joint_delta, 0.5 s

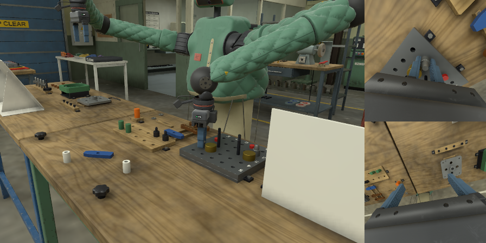R joints 107 48 -85 104 -75 104 -122, 737 -228 363, 0 0 -100, 0 -100 0, 110. L joints -42 112 23 117 96 -63 -19, 628 487 42, 0 0 -100, -84 -55 0, 23. Torso joints 663. Base. Camera 1212 1075 382, -61 -73 -31, -77 64 1

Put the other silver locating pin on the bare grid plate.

L500501498501495501504515 B500500500
